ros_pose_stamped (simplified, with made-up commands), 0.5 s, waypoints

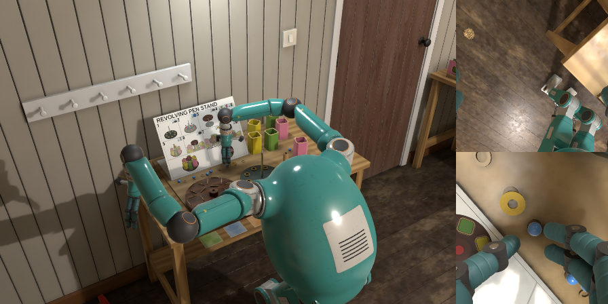R 578 3 838, 0 1 -100, -82 58 0, 22, tips 0 -20 146, 12 19 147, -12 19 147. L 261 548 1009, 0 0 -100, 61 -79 0, 126, tips 0 75 145, 12 -74 147, -12 -74 147. Base. Camera -886 885 1998, 71 -43 -55, -54 -84 -3
right_pose: {position: {x: 0.5777, y: 0.0031, z: 0.8376}, orientation: {x: -0.460, y: 0.888, z: 0.003, w: 0.002}}
right_gripper: {position: 0.0217}
right_thumb: {thumb_x: 0.0000, thumb_y: -0.0198, thumb_z: 0.1457}
right_index: {index_x: 0.0115, index_y: 0.0188, index_z: 0.1465}
right_middle: {middle_x: -0.0115, middle_y: 0.0190, middle_z: 0.1467}
left_pose: {position: {x: 0.2614, y: 0.5483, z: 1.0091}, orientation: {x: 0.947, y: 0.322, z: 0.002, w: 0.001}}
left_gripper: {position: 0.1261}
left_thumb: {thumb_x: 0.0000, thumb_y: 0.0751, thumb_z: 0.1454}
left_index: {index_x: 0.0115, index_y: -0.0740, index_z: 0.1466}
left_middle: {middle_x: -0.0115, middle_y: -0.0740, middle_z: 0.1466}
base: {forward: 0.0000, left: 0.0000, turn_left: 0.000}

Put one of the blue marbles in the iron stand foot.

right_pose: {position: {x: 0.5766, y: 0.0023, z: 0.8090}, orientation: {x: -0.460, y: 0.888, z: 0.008, w: 0.000}}
right_gripper: {position: 0.0106}
right_thumb: {thumb_x: 0.0000, thumb_y: -0.0138, thumb_z: 0.1457}
right_index: {index_x: 0.0115, index_y: 0.0139, index_z: 0.1465}
right_middle: {middle_x: -0.0115, middle_y: 0.0141, middle_z: 0.1467}
left_pose: {position: {x: 0.2616, y: 0.5482, z: 1.0090}, orientation: {x: 0.947, y: 0.322, z: 0.002, w: 0.001}}
